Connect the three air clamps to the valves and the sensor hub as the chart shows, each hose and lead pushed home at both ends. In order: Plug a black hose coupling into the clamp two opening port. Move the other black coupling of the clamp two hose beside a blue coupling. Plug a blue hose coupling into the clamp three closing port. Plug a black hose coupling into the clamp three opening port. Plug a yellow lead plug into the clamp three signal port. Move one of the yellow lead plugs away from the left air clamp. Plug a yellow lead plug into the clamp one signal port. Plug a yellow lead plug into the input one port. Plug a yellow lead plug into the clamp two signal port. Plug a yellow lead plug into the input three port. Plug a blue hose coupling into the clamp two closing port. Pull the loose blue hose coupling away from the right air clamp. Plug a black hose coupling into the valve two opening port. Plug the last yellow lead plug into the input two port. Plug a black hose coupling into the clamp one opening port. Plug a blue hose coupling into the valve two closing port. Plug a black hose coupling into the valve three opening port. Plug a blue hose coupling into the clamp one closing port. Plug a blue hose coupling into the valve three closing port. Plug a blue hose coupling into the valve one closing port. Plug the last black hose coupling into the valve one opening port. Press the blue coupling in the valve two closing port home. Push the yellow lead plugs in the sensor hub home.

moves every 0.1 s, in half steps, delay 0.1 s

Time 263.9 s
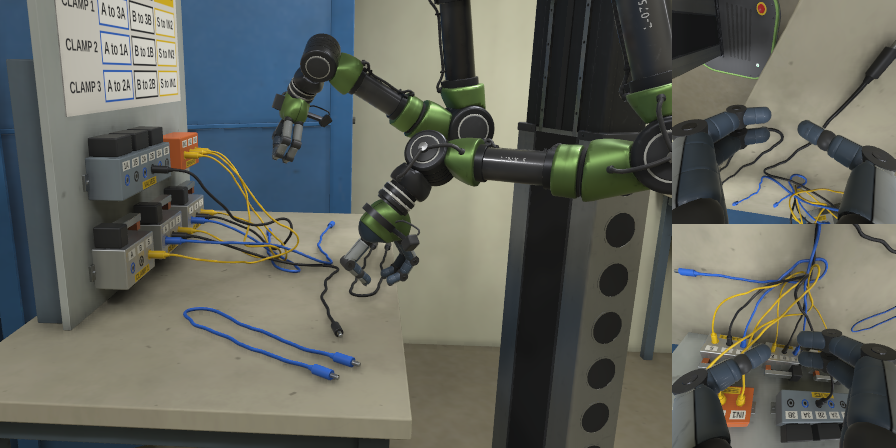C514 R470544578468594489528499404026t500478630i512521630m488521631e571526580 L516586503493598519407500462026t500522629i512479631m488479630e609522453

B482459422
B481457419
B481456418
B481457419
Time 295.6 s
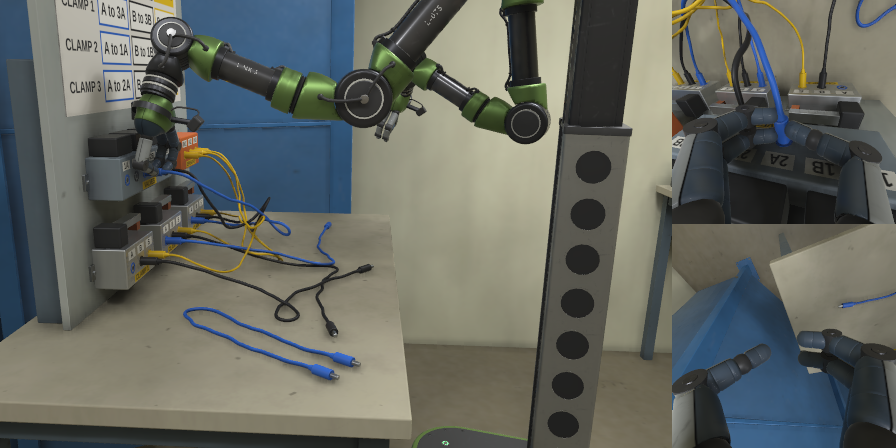C514 R532544677467594508472499404026t500478630i512521630m488521631e617526624 L417545520489596524479522405005t500509626i512486631m488487631e510508525

hold
hold
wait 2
L487498500
L496498499
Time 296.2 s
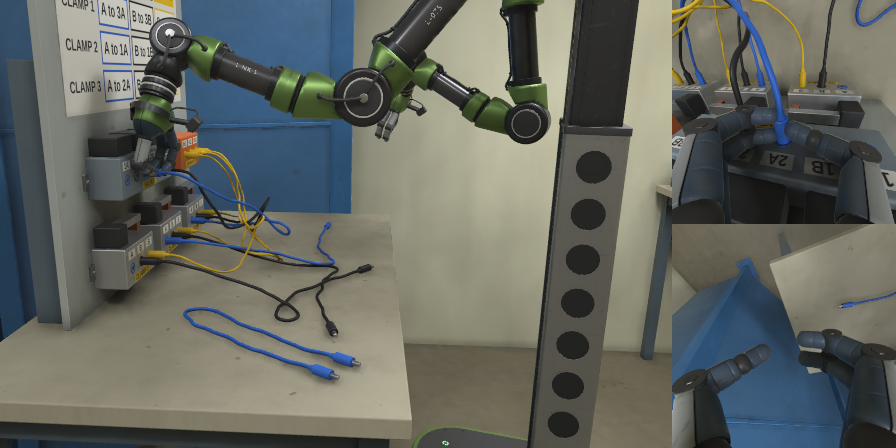C514 R532543677467594508472499404026t500478630i512521630m488521631e617526624 L417545520488596524478522405005t500509626i512486631m488487631e510509525

L502500499
L506500500
L506500500500500500500
L506500500
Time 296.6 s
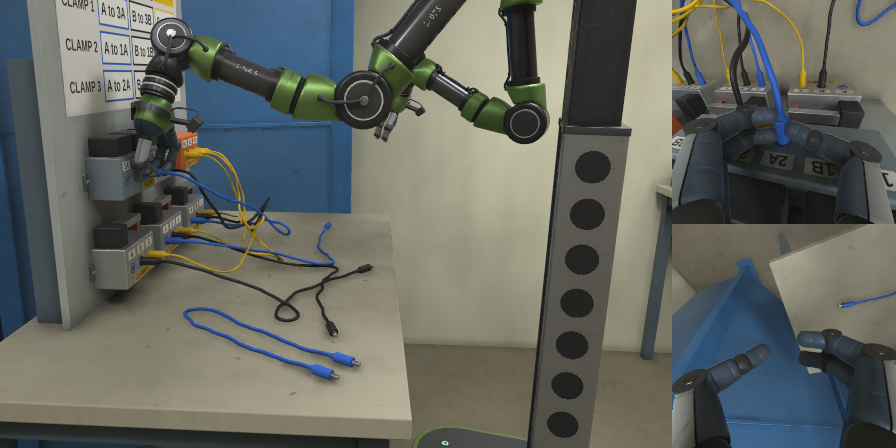C514 R531544677467594508472499404026t500478630i512521630m488521631e617526624 L417545520488596525478521405005t500509626i512487631m488487631e511510525

hold
hold
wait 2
Lt500493496i500509495m500509495
Lt500503501i500501498m500501498
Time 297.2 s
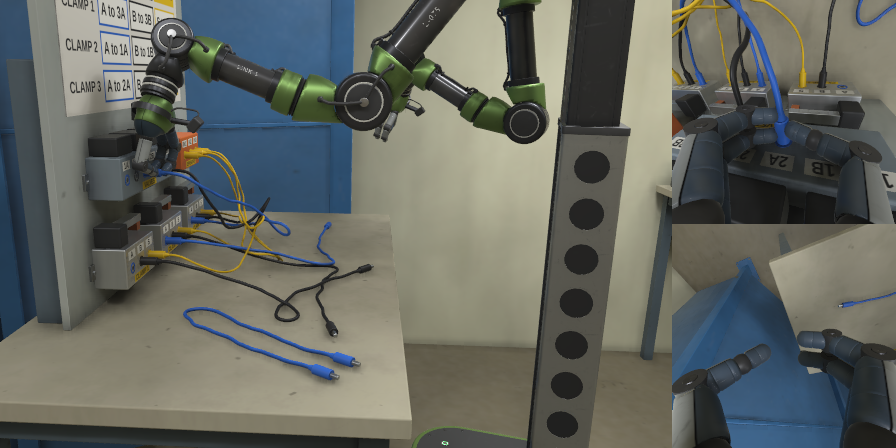C514 R531544677467594508472499404026t500478630i512521630m488521631e617526624 L417545520488596525478522405005t500509626i512487631m488487631e511510525

Lt500510503i500495500m500495500
Lt500511503i500494500m500494500
Lt500510503i500494500m500493501
Lt500504501i500497500m500496500
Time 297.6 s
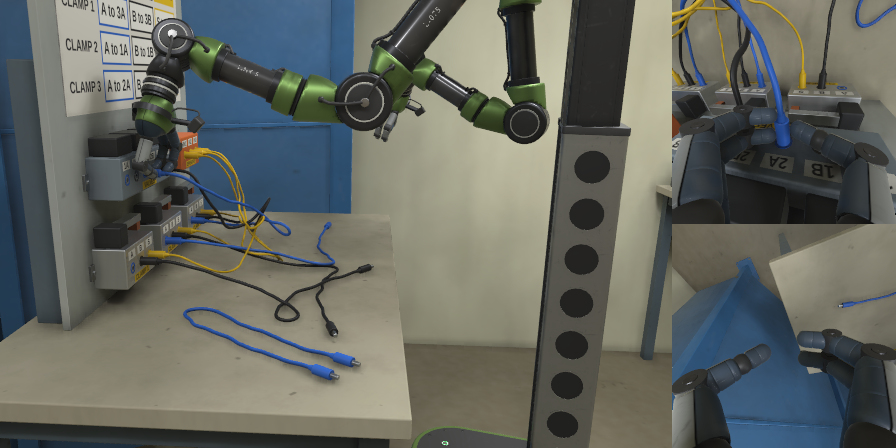C514 R531544677467594508472499404026t500478630i512521630m488521631e617526624 L418545520488596525478522405018t500518629i512483631m488483630e512510525

Lm500499500
Lt500499500
Li500501500
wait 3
L504494501
L509488501
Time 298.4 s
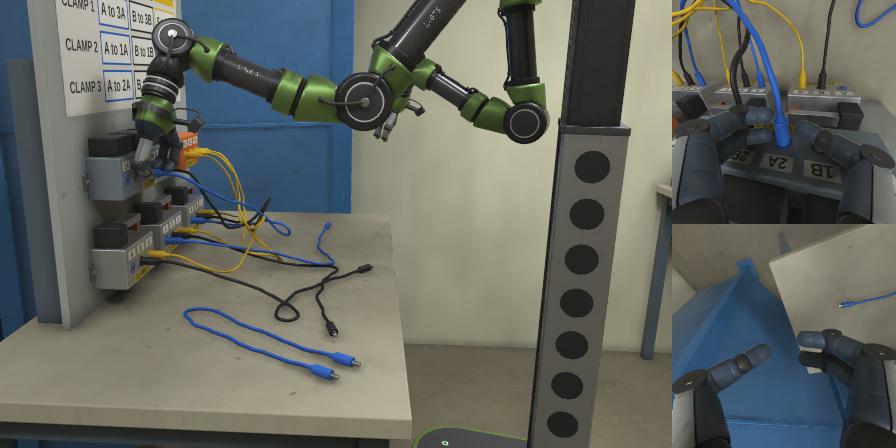C514 R531544677467594508472499404026t500478630i512521630m488521631e617526624 L418545520488596525478522405022t500520630i512481631m488481631e512510525

L519476499501498502500
L532466501503496503500
L550454503507488508500
L567450508514478514500t500502500i500497500m500498500
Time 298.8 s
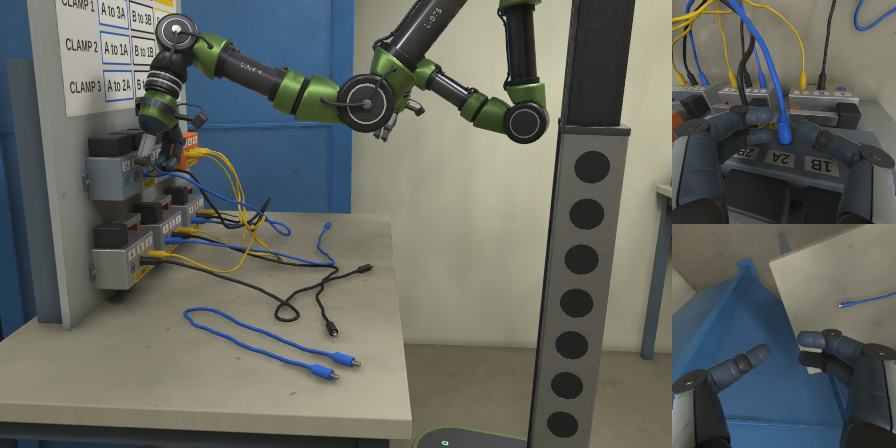C514 R531544677467594508472499404026t500478630i512521630m488521631e617526624 L420541520486596525479522405022t500520630i512482631m488481631e515512525

L579454514523464522500
L586462520531452527500i500498500
L588474525537444531500
L585484529541438532500
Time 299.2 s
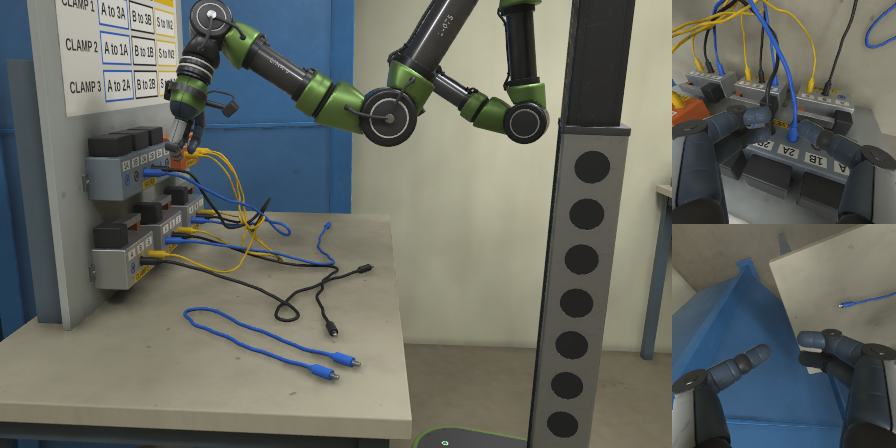C514 R531544677467594508472499404026t500478630i512521630m488521631e617526624 L432534522469589532495532405026t500522630i512479631m488479631e529520524

L583494529543436531500
L579502531547434530500
L579508529548434525500
L577510530549432523500
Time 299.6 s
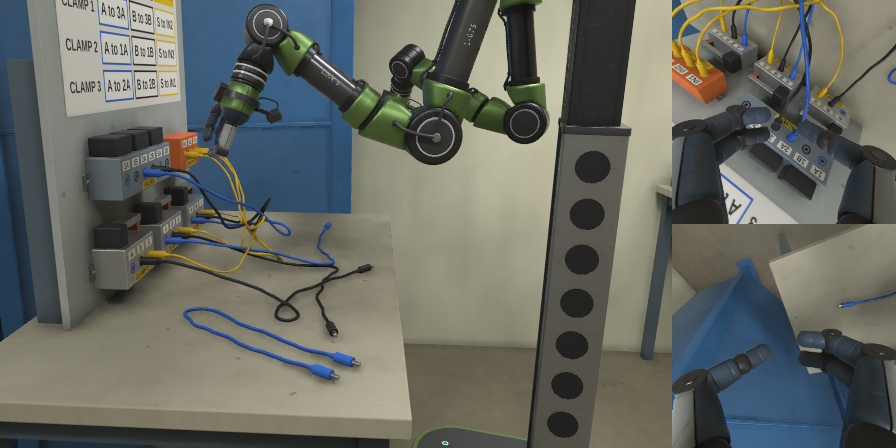C514 R531544677467594508472499404026t500478630i512521630m488521631e617526624 L445533527441573535520555419026t500522630i512479631m488479631e551527525

L575512530550432520500
L573516531549432518500
L570520530550432514500
L569522530551432511500
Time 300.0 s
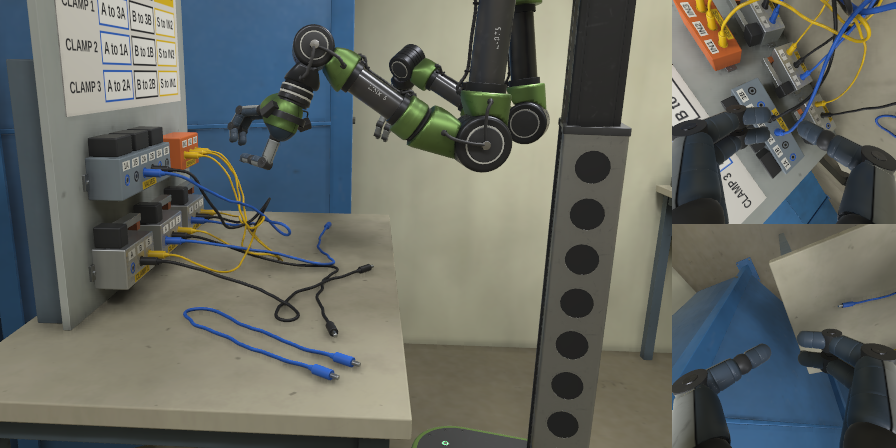C514 R531544677467594508472499404026t500478630i512521630m488521631e617526624 L456535532422556526538577449026t500522630i512479631m488479631e573528526

L567522531552432509500
L567524531551430507500
L566526529552430502500
L564528530551430500500
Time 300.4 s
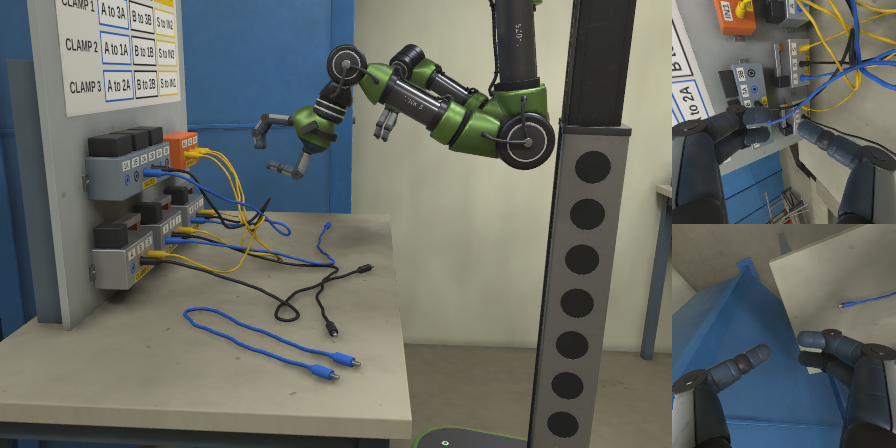C514 R531544677467594508472499404026t500478630i512521630m488521631e617526624 L466538537412547508546588490026t500522630i512479631m488479631e589525523

L562530529552432496500
L560530529551432494500
L558532530552432492500
L557534528552432490500
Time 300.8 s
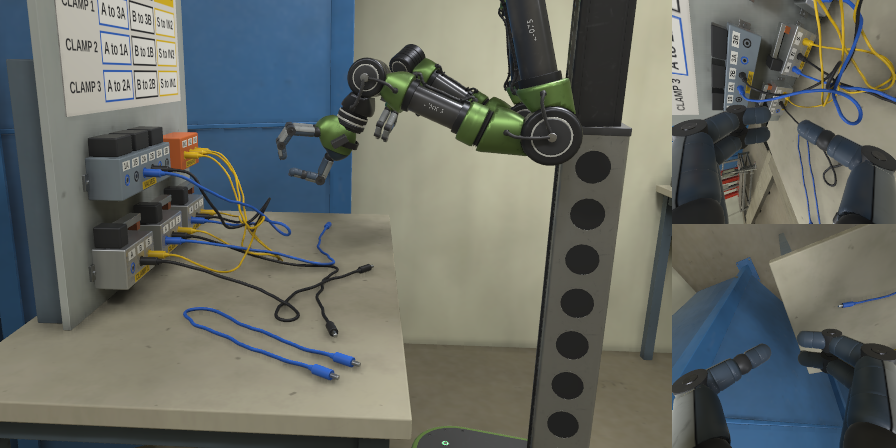C514 R531544677467594508472499404026t500478630i512521630m488521631e617526624 L476543542414549487543584533026t500522630i512479631m488479631e596523516

L555536529552432485500
L555538529551432483500
L553538530551432482500
L553540528550434480500
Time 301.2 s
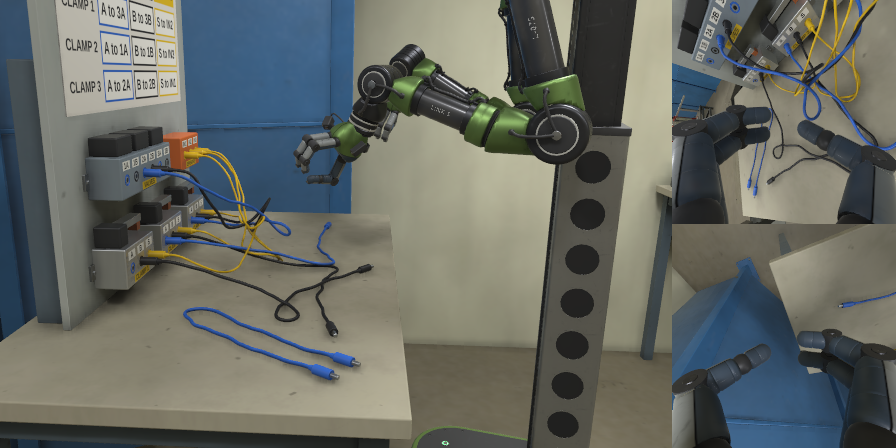C514 R531544677467594508472499404026t500478630i512521630m488521631e617526624 L485549546426561472529566569026t500522630i512479631m488479631e596522511

L552542526549434478500
L550542526551434475500
L550544526550434473500
L548546525549436471500
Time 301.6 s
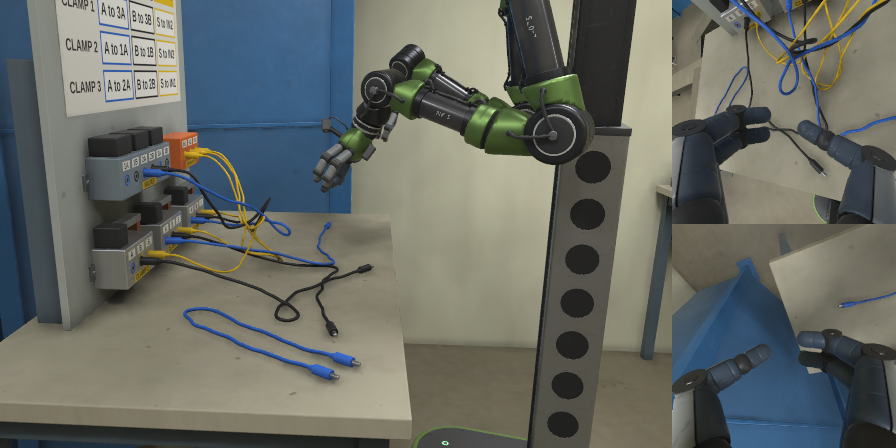C514 R531544677467594508472499404026t500478630i512521630m488521631e617526624 L494557550447578467505541591026t500522630i512479631m488479631e595522509

L547550523548436468500
L544554522547436466500
L544556522546436464500
L542560523546438464500
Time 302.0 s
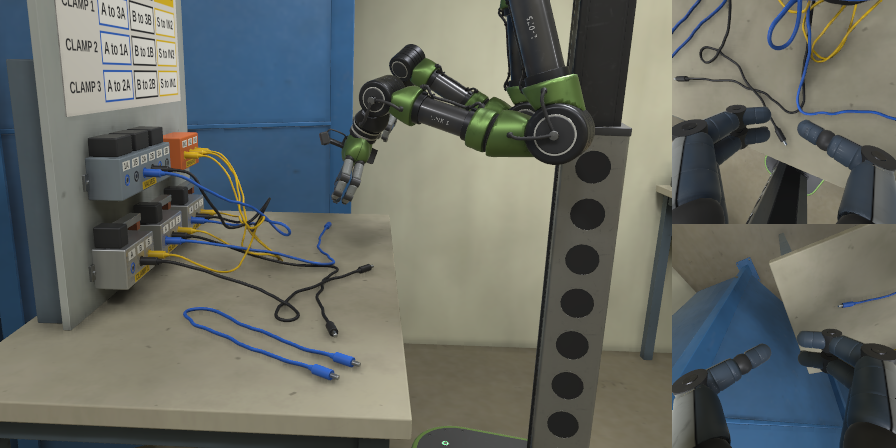C514 R531544677467594508472499404026t500478630i512521630m488521631e617526624 L502565555473593476475518595026t500522630i512479631m488479631e596522510

L542564523546438462500
L540570522546440462500
L535570519542444463500
L529568515537452467500
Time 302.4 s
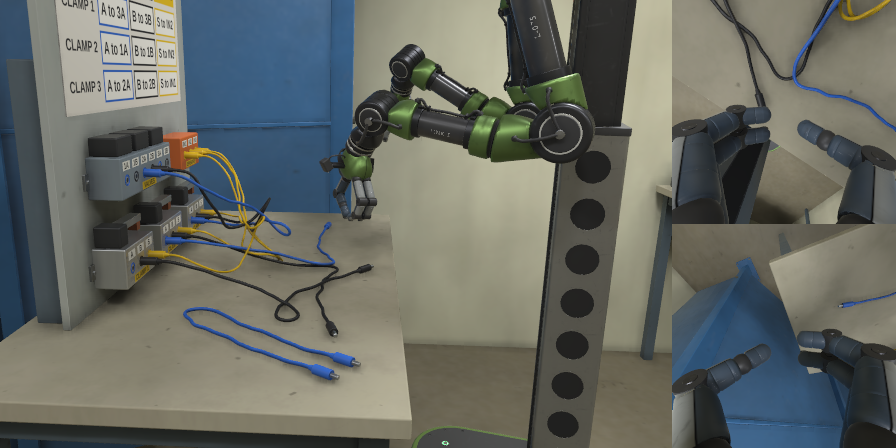C514 R531544677467594508472499404026t500478630i512521630m488521631e617526624 L509576559499600496445503584026t500522630i512479631m488479631e599521513

L521556511529464475500
L515542507519474482500
L508524505511484490500
hold
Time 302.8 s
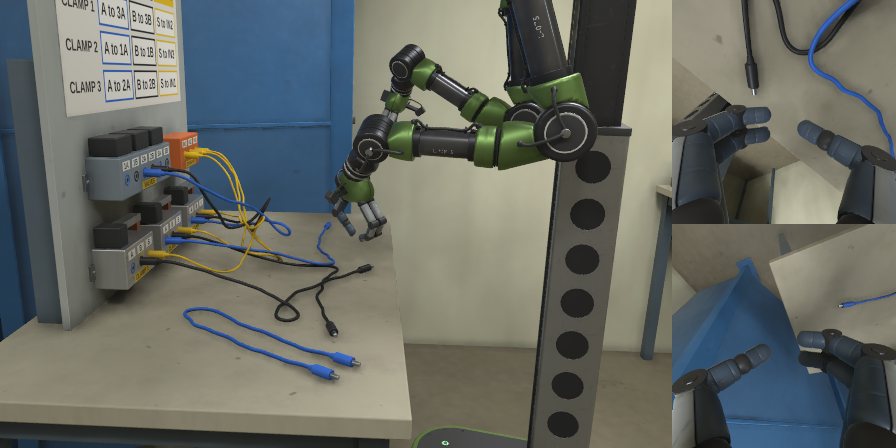C514 R531544677467594508472499404026t500478630i512521630m488521631e617526624 L513585561513598513429500571026t500522630i512479631m488479631e600521516

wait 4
L501500497
hold
L501502497
hold
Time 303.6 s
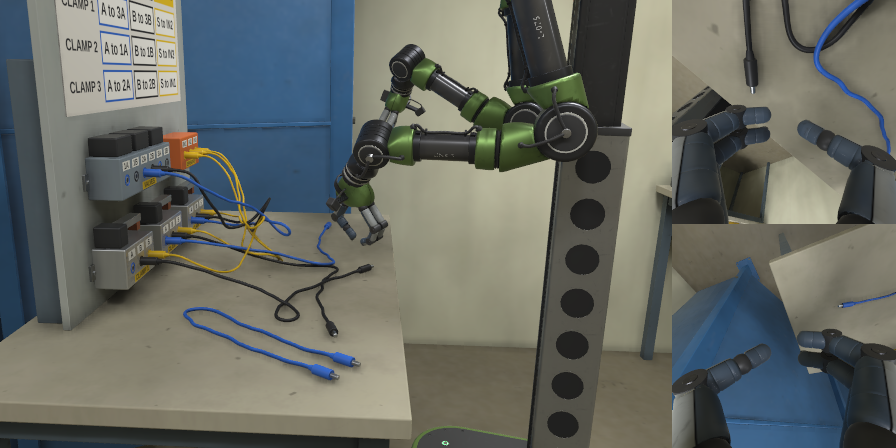C514 R531544677467594508472499404026t500478630i512521630m488521631e617526624 L513586561514598515428500569026t500522630i512479631m488479631e600521516

L500500500
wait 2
B500501500
B498510500
B495523501
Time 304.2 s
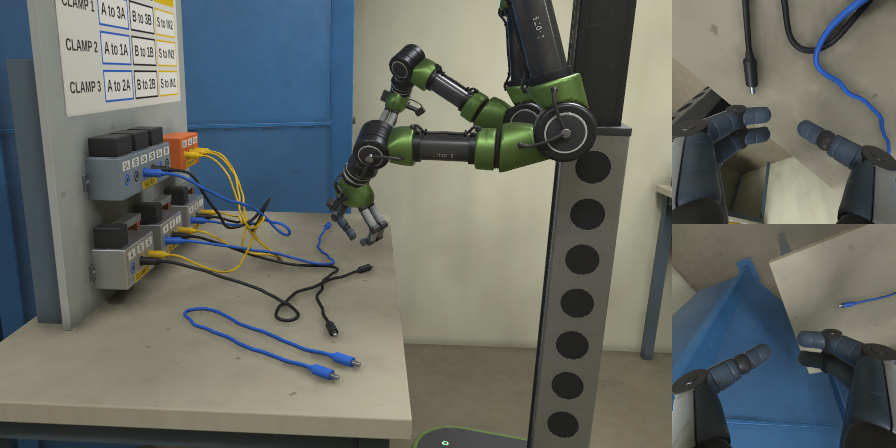C514 R531544677467594508472499404026t500478630i512521630m488521631e617526623 L513586561514598514428500569026t500522630i512479631m488479631e600522515

B492535502
B491537503
B493528503
B496513501
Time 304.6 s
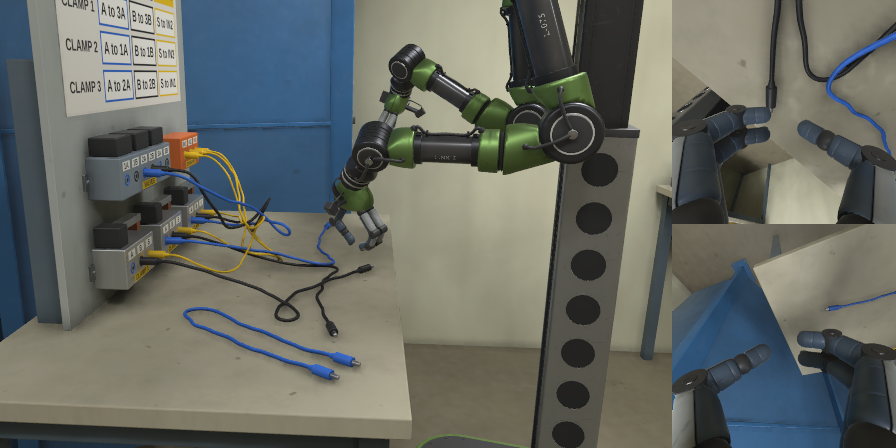C514 R529543662467594508473499404026t500478630i512521630m488521631e616526610 L511586546514598515427500569026t500522630i512479631m488479631e599521502

hold
hold
hold
hold
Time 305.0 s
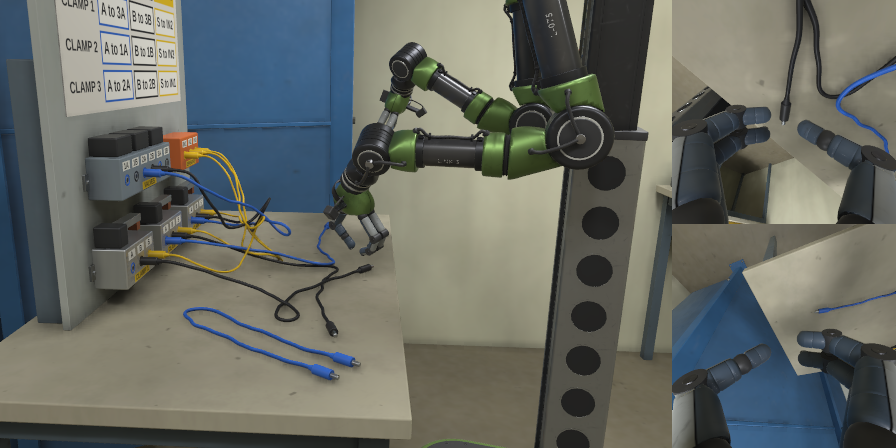C514 R530544662467594508473498404026t500478630i512521630m488521631e616526609 L512586546513598514427500569026t500522630i512479631m488479631e599522501

hold
hold
hold
hold
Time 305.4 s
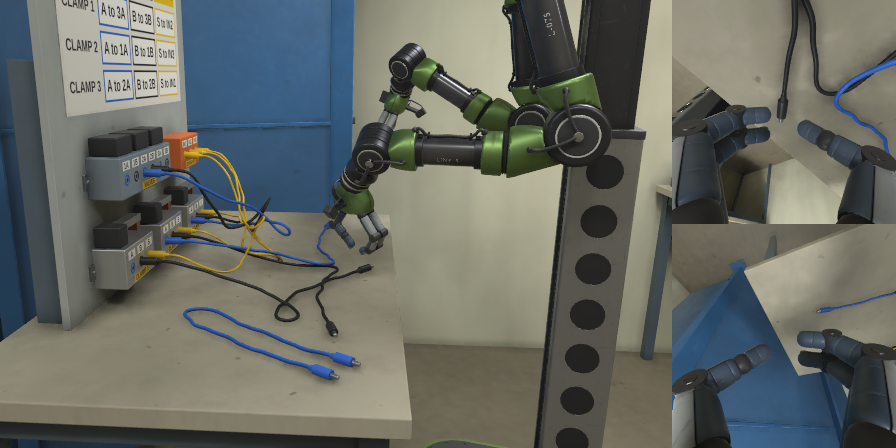C514 R530543661467594508473499404026t500478630i512521630m488521631e616526609 L512586545514598515427500569026t500522630i512479631m488479631e599522501

hold
hold
hold
L501500497
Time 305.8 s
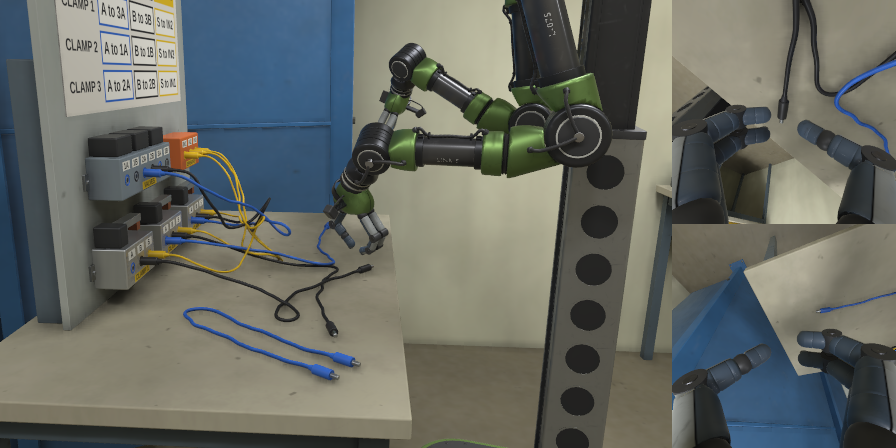C514 R530544662467594508473498404026t500478630i512521630m488521631e616526609 L512586546514598514427500569026t500522630i512479631m488479631e599522501

hold
L504504501
L508510504
L512518509
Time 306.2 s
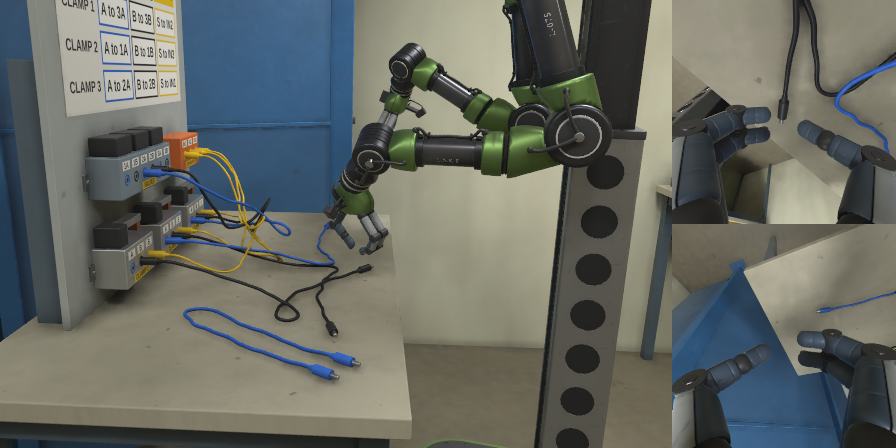C514 R530544661467594508473499404026t500478630i512521630m488521631e616526609 L512587545514598515427500569026t500522630i512479631m488479631e599521501

L512522510
L512522509
L509518507
hold
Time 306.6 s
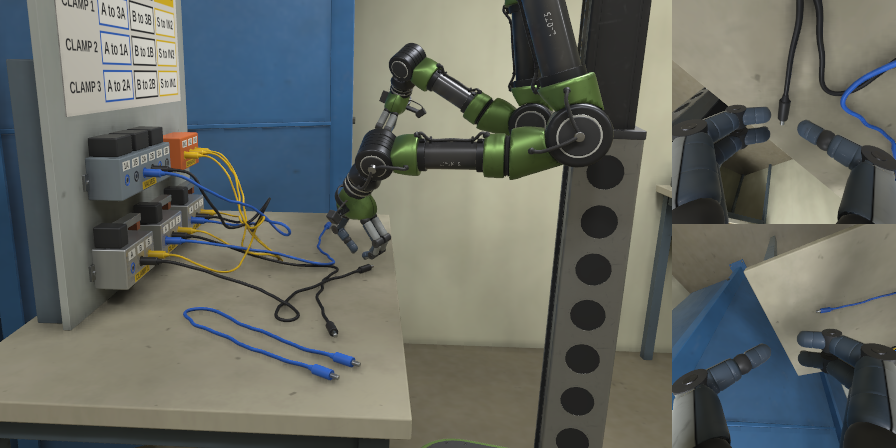C514 R530544661467594508473499404026t500478630i512521630m488521631e616526609 L514590547514598514427500569026t500522630i512479631m488479631e599521499

hold
hold
L500508500500502500500
L499516498
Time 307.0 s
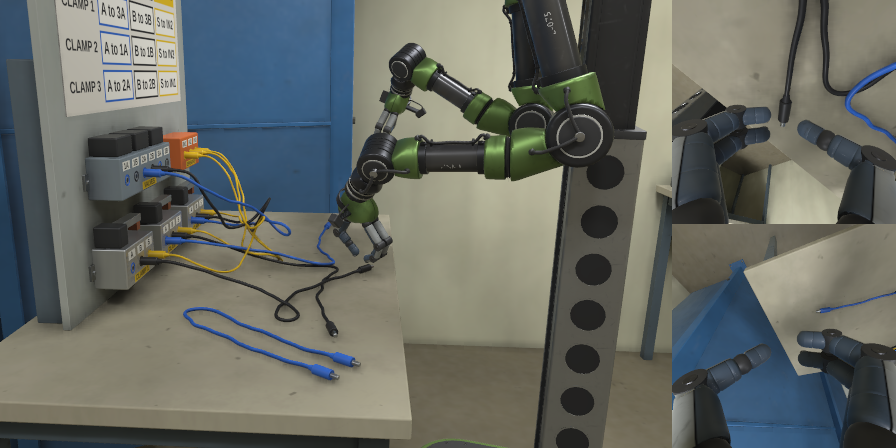C514 R530544661467594508473499404026t500478630i512521630m488521631e616526609 L514591547514598515427500569026t500522630i512479631m488479631e599521499

L499524496500504500500
L499530496
L499530498
L500528500
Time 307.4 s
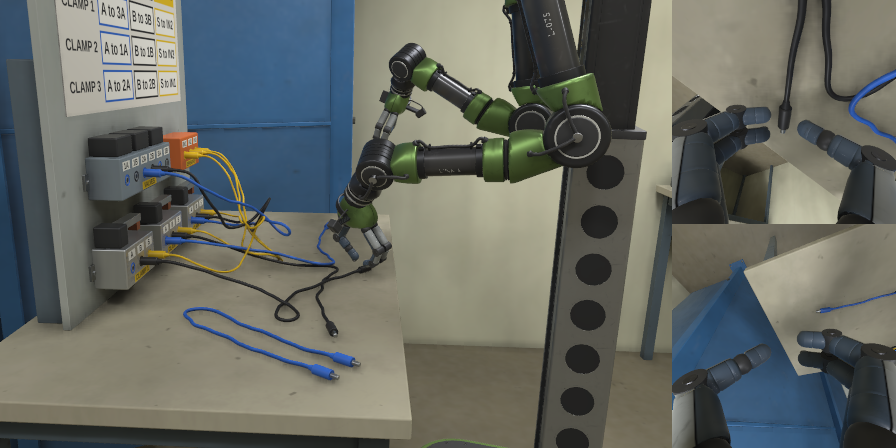C514 R530544661467594508473499404026t500478630i512521630m488521631e616526609 L514595547514598514429500570026t500522630i512479631m488479631e598522500

L500522500
L502516499t500496500i500504500m500504500
L502510499t500495500i500505500m500505500
L502506499t500495500i500505500m500505500
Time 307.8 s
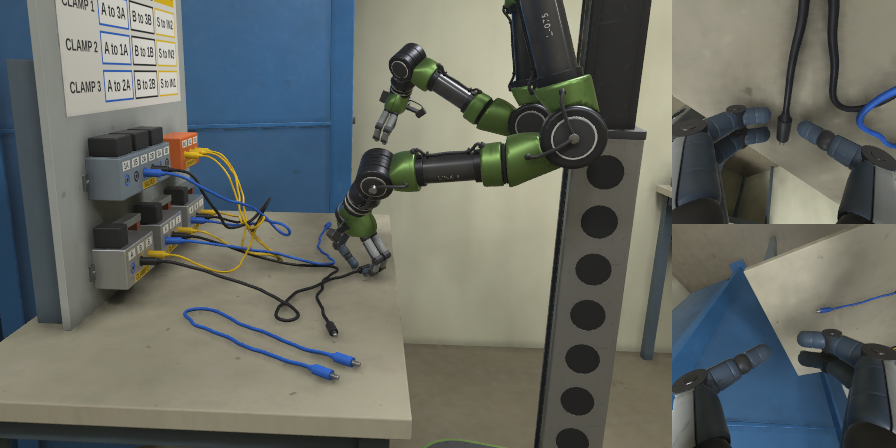C514 R530544661467594508473499404026t500478630i512521630m488521631e616526609 L514599547514598514429500570023t500520630i512481630m488481631e597522500

L502506499t500495500i500505500m500505500
L502508499t500495500i500504501m500505500
Lt500495500i500504501m500505500
Lt500498501i500504501m500501500
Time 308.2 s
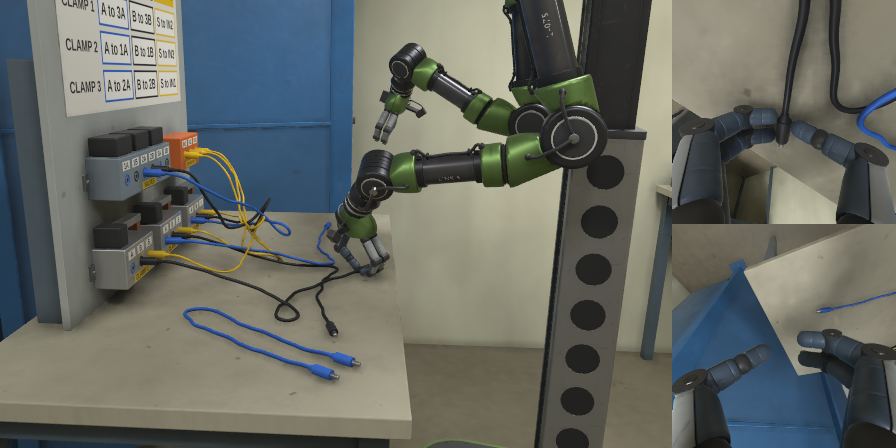C514 R530544661467594508473499404026t500478630i512521630m488521631e616526609 L513599547514598514429500570011t500514629i512487630m488486631e597522500

Lt500501501i500501501
Lt500496498i500502499m500504498
Lt500491495i500505497m500508496
Lt500488492i500508496m500511494
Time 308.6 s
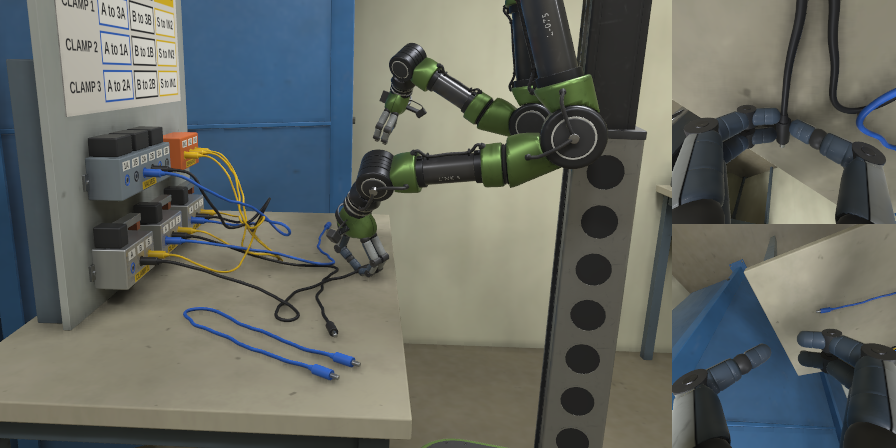C514 R530544661467594508473499404026t500478630i512521630m488521631e616526609 L514599547513598514429500570009t500513629i512488629m488487631e597522500

L502502499t500489493m500510495
L502496499
L502482499
L502462499
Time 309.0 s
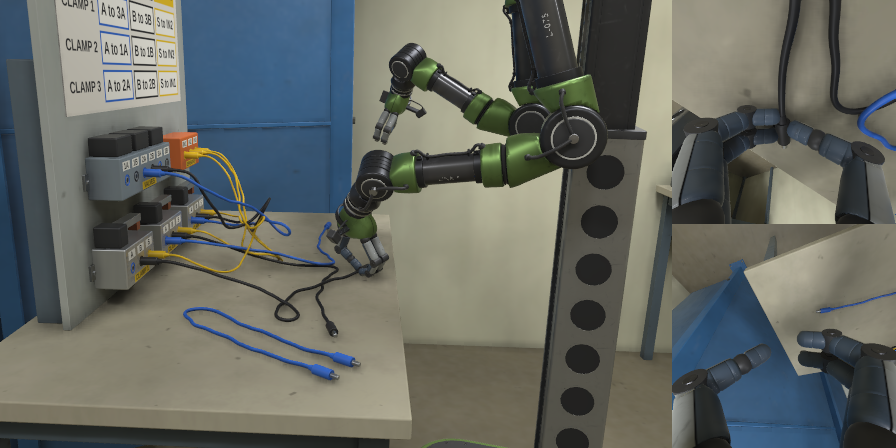C514 R530544661467594508473499404026t500478630i512521630m488521631e616526609 L514599547514598514429500570006t500511627i512488629m488488630e597522500

L502436499t500494497i500505498m500507497
L502412499t500496498i500504498m500506497
L502392499t500496499i500503498m500505498
L502380499t500497499
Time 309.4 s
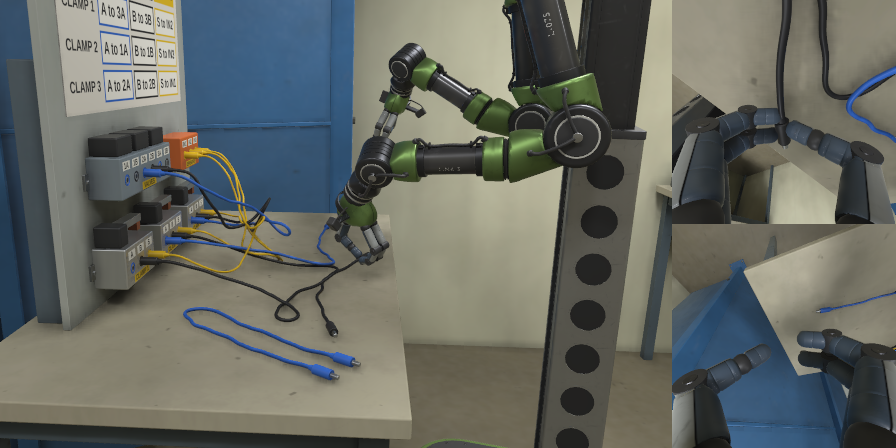C514 R530544661467594508473499404026t500478630i512521630m488521631e616526609 L514589547514598514429500570006t500511627i512489630m488488631e600521499

L498376501498504501500t500498500i500502499m500503498
L496380499495508504500
L490392502486516509500m500504498
L482408502478524516500t500497498
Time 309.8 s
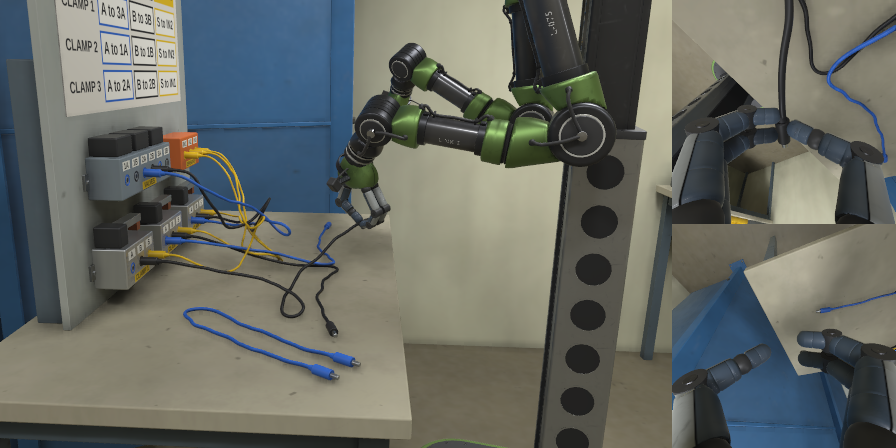C514 R530544661467594508473499404026t500478630i512521630m488521631e616526609 L513569547513598513431500572007t500512628i512488631m488487631e599521499

L474428503470536524500t500496498i500503498m500505498
L465446504462546531500t500495498i500504498
L462460505457554535500t500495498m500506498
L460468506453558534500i500505497m500506497
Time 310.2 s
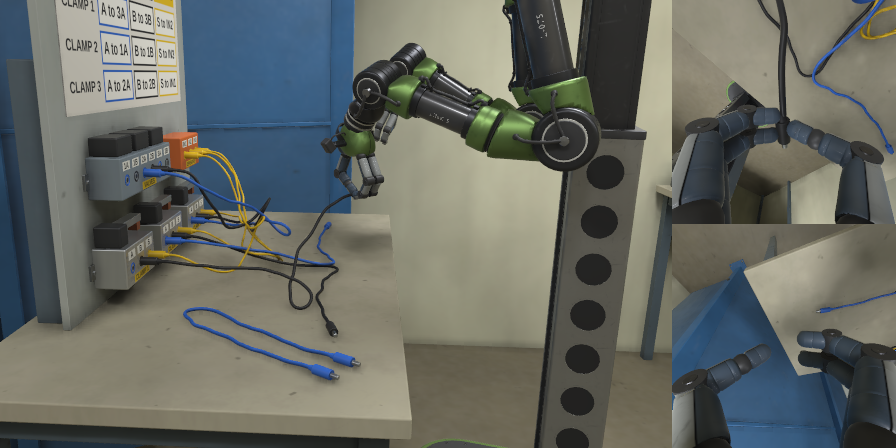C514 R530544661467594508473499404026t500478630i512521630m488521631e616526609 L508557547500600494446505584006t500511628i512488631m488487631e591524497

L460472506453560534500t500494497m500507497
L457474505452562532500i500506496m500507496
L459478504453562530500t500493496m500508496
L456478503453564528500
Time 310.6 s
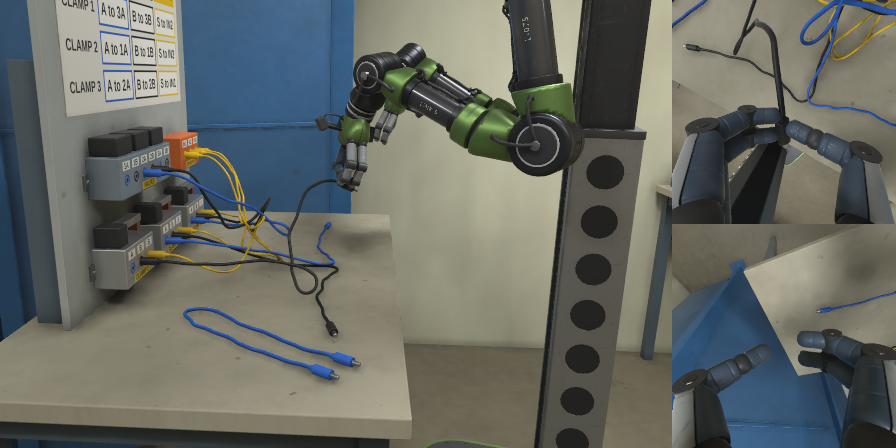C514 R530544661467594508473499404026t500478630i512521630m488521631e616526609 L501553547475593472475521594006t500510628i512488631m488488631e583525497

L458480502452564526500
L456480503451564524500t500494497
L458482502451566522500
L456482501450566520500
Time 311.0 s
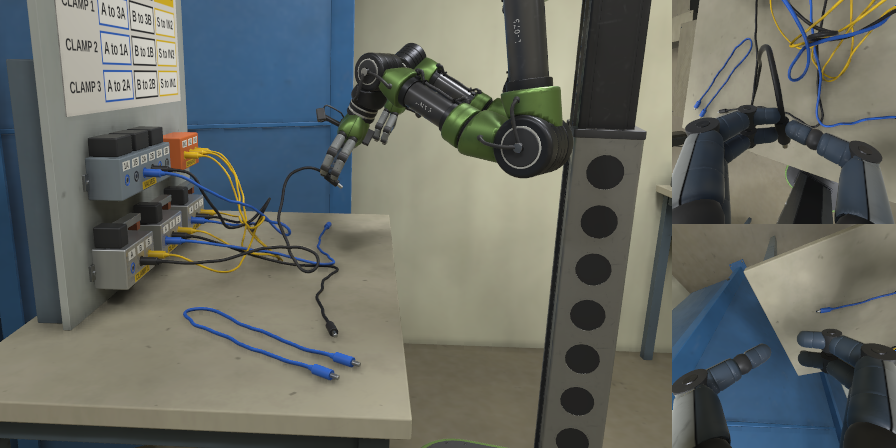C514 R530544661467594508473499404026t500478630i512521630m488521631e616526609 L493549548450578462504545589005t500510627i512488631m488488631e580526498

L455484499449566518500
L455484499450566516500
L457484499449568512500
L455484499450568510500
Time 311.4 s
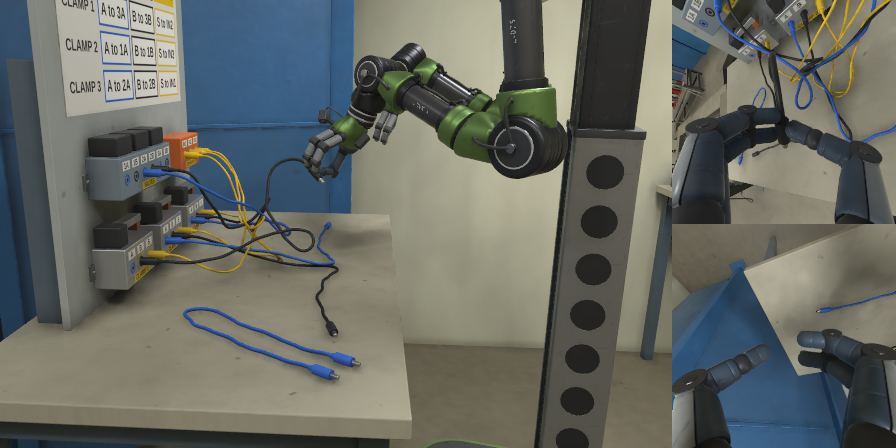C514 R530544661467594508473499404026t500478630i512521630m488521631e616526609 L485546548429562465528569566005t500510627i512488631m488487631e579526499

L454484497450568508500
L452484498451568505500
L452486498450568503500
L452486498449568500500
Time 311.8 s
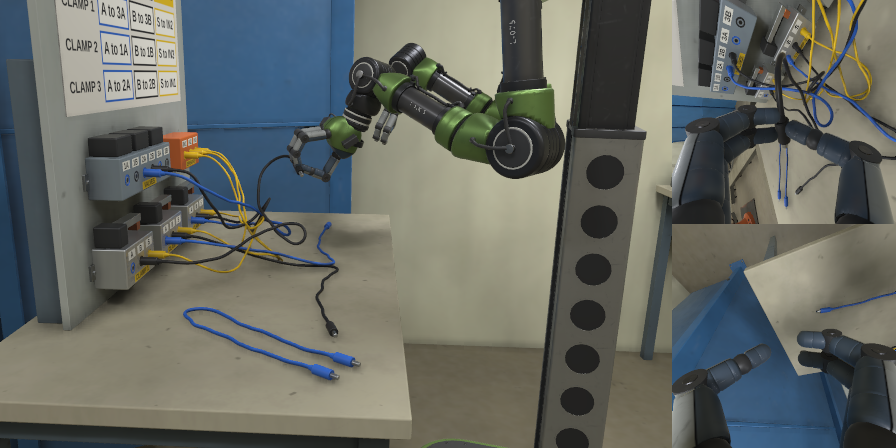C514 R530544661467594508473499404026t500478630i512521630m488521631e616526609 L477544548416551480544585530005t500510627i512488631m488487631e578527501

L452486496448568498500
L450486497449568495500i500507497
L450486497450568493500t500493496i500508496m500509495
L448486498449568489500t500491495i500509495m500510494
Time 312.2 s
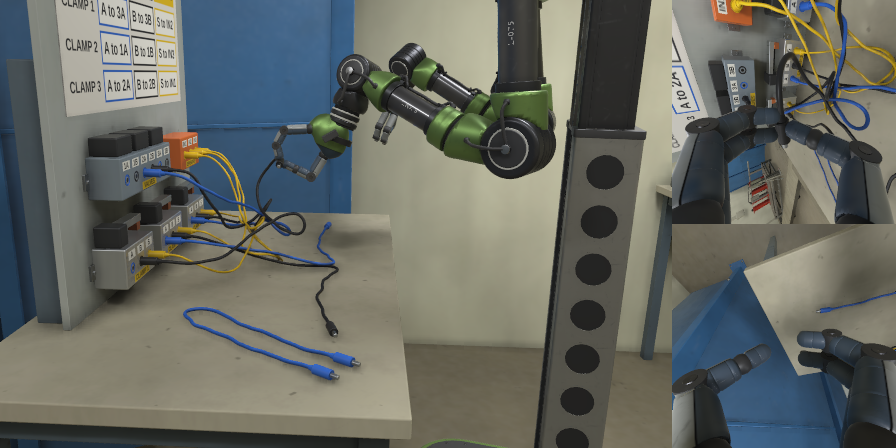C514 R530544661467594508473499404026t500478630i512521630m488521631e616526609 L468542548413549499548587487005t500510627i512488631m488487631e575527505

L448486498448566487500m500511494
L448488498450566484500
L449488500451566482500
L446488498449566478500
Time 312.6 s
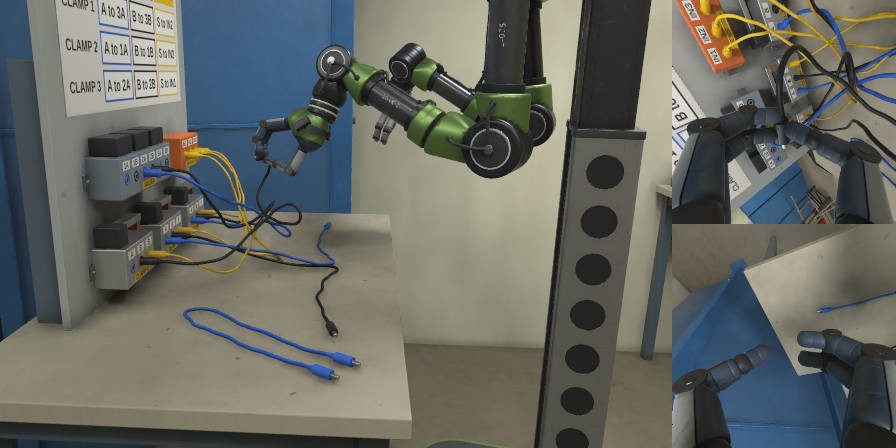C514 R530544661467594508473499404026t500478630i512521630m488521631e616526609 L459540548420557516542573446004t500509627i512489631m488487631e565528511

L446488498451564475500
L444490499450564474500
L445490501451562471500
L445492501452562468500
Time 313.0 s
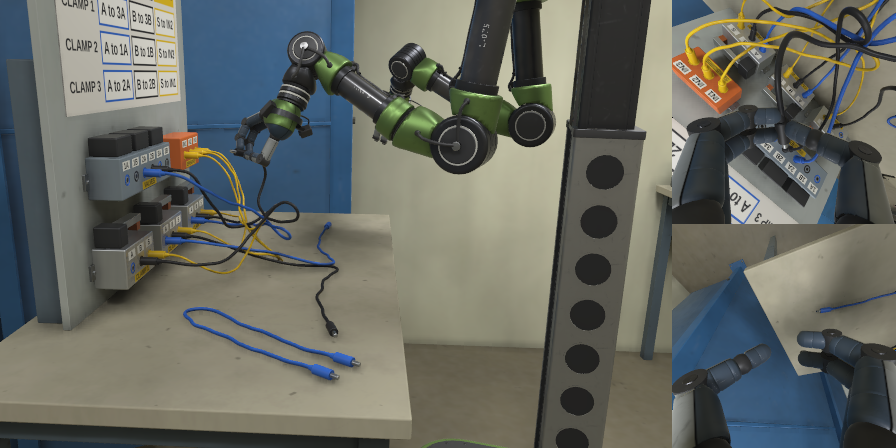C514 R530544661467594508473499404026t500478630i512521630m488521631e616526609 L451539548437573525525549417004t500509627i512489631m488487631e550526518

L443494502451560465500
L443496502452560462500
L441500500457556463500
L439508501462550465500
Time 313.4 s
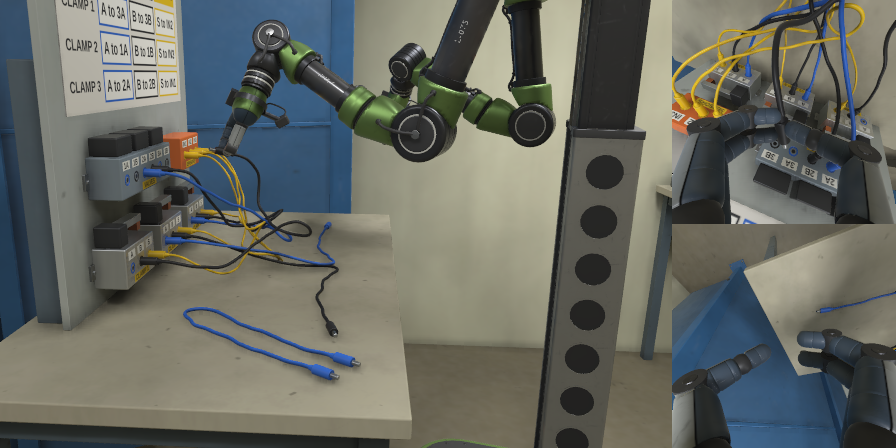C514 R530544661467594508473499404026t500478630i512521630m488521631e616526609 L441539549461590520500522402004t500509627i512489631m488487631e533521525

L439516501468540471500
L441522502477528478500
L449524501484518487500
L458522502
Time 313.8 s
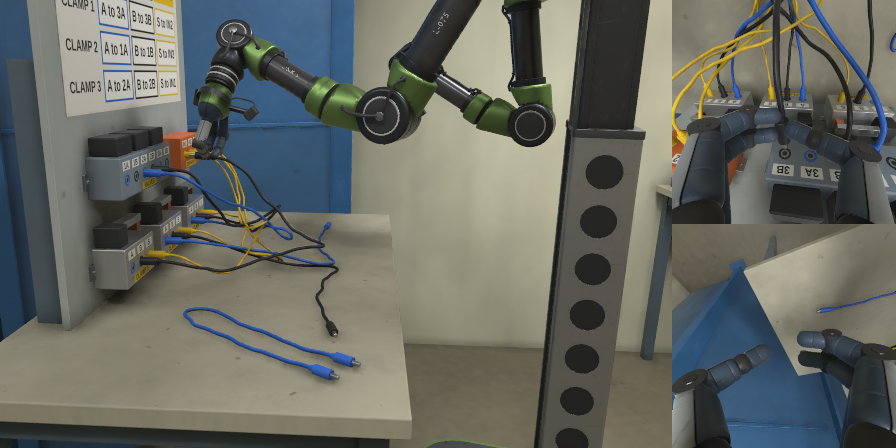C514 R530544661467594508473499404026t500478630i512521630m488521631e616526609 L432542549480597510481507402004t500509627i512489631m488487631e521514529

L470518500
L481510501
L491506499t500495497i500506496m500509495
Lt500495498m500508496
